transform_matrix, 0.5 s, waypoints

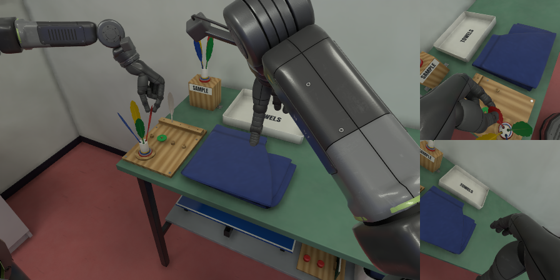R 456 -242 331, 0 0 -100, 100 0 0, 96, tips 15 -12 123, 21 106 124, 4 106 125, -13 107 122, -28 104 102. L 537 146 180, -39 -14 -91, -82 51 27, 0, tips 15 -38 125, 16 -57 126, 6 -44 66, -10 -41 59, -22 -41 54. Base. Camera 82 -363 608, 64 42 -64, 54 -84 -1
right matrix: 0.000 1.000 -0.002 0.456 1.000 0.000 0.001 -0.242 0.001 -0.002 -1.000 0.331; gripper: 0.096; thumb: 0.015 -0.012 0.123; index: 0.021 0.106 0.124; middle: 0.004 0.106 0.125; ring: -0.013 0.107 0.122; little: -0.028 0.104 0.102
left matrix: -0.428 -0.817 -0.386 0.537 -0.848 0.511 -0.142 0.146 0.313 0.266 -0.912 0.180; gripper: 0.000; thumb: 0.015 -0.038 0.125; index: 0.016 -0.057 0.126; middle: 0.006 -0.044 0.066; ring: -0.010 -0.041 0.059; little: -0.022 -0.041 0.054
base: 0.000 0.000 0.000

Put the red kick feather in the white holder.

right matrix: 0.000 1.000 -0.001 0.456 1.000 0.000 0.000 -0.242 0.000 -0.001 -1.000 0.331
left matrix: -0.428 -0.817 -0.386 0.537 -0.848 0.511 -0.142 0.146 0.313 0.267 -0.912 0.180; gripper: 0.006; thumb: 0.015 -0.032 0.125; index: 0.015 -0.062 0.126; middle: 0.006 -0.044 0.073; ring: -0.010 -0.041 0.065; little: -0.021 -0.039 0.059
